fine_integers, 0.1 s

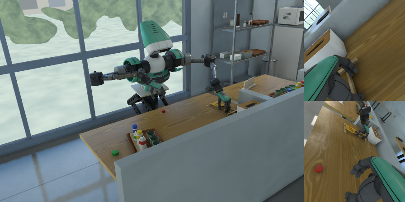R 363 -170 169, 2 1 -100, 44 90 2, 42, tips 15 19 124, 24 75 125, 6 75 125, -10 40 66, -21 39 60. L 585 273 15, 3 0 -100, -100 1 -3, 47, tips 15 -15 124, 24 -77 125, 7 -77 125, -10 -40 66, -22 -39 60. Base. Camera 1890 -1165 913, -78 48 -39, 54 84 -6
36258,-16972,16930,7010,30455,287,4180,1507,1853,12412,2382,7538,12534,634,7528,12515,-971,4036,6607,-2126,3928,5952,58527,27254,1532,-21932,22211,-319,4715,1478,-1521,12411,2410,-7741,12531,678,-7731,12521,-995,-4026,6574,-2154,-3889,5977,0,0,0

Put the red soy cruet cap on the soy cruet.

34789,-14917,16972,4561,31012,216,4209,1526,1818,12402,2380,7566,12532,631,7534,12511,-989,4013,6559,-2092,3895,5900,58535,27258,1508,-21930,22208,-327,4635,1445,-1536,12472,2406,-7718,12530,674,-7735,12518,-997,-4030,6573,-2168,-3885,5951,7,5,6
